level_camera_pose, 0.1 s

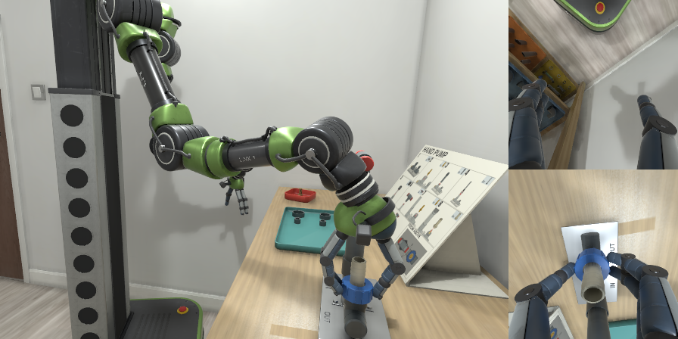R 172 266 436, -2 100 0, -96 -1 26, 44, tips 0 -33 145, 12 28 146, -12 29 146. L -75 415 1297, 0 100 0, -59 0 81, 126, tips 0 75 145, 12 -74 147, -12 -74 147. Camera 1103, 1 18 98, 100 -3 0
R543566359498600500404499526044t500500500i500500500m500500500 L481604574500600500441500581126t500500500i500500500m500500500

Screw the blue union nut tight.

R543566359499600500406499465046t500499500i500502500m500502500
